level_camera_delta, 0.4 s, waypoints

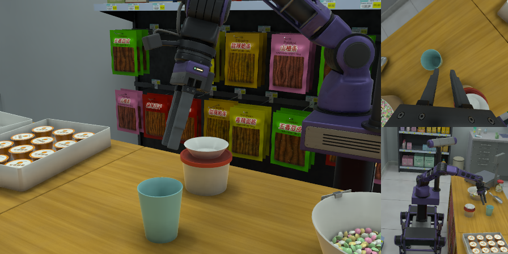R -35 217 638, -27 93 -26, -33 17 93, 28. Camera 361, 0 29 96, 100 0 0

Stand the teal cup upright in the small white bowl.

R486519474506496503500
